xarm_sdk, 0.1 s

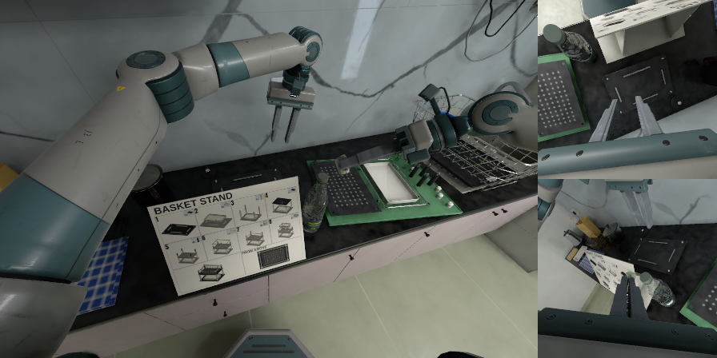R 503 -198 1204, 17 79 -59, 54 -58 -61, 3. L 683 -42 1160, -1 17 -98, -8 98 17, 36. Base. Head 0 46. Camera 137 -5 1530, 69 0 -72, 0 -100 0
right.set_servo_cartesian([503.1, -197.8, 1203.9, -134.2, -31.8, 14.8])
right.set_gripper_position(21)
left.set_servo_cartesian([683.3, -42.3, 1159.7, 170.0, 0.0, -175.6])
left.set_gripper_position(239)
base.move(0.0, 0.0, 0.0)
head.move(-0.1, 45.9)

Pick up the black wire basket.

right.set_servo_cartesian([503.4, -196.2, 1204.1, -134.3, -31.7, 14.8])
right.set_gripper_position(0)
left.set_servo_cartesian([683.7, -40.8, 1159.6, 170.1, 0.0, -175.6])
base.move(-16.6, 55.7, 1.1)
head.move(-0.2, 45.9)
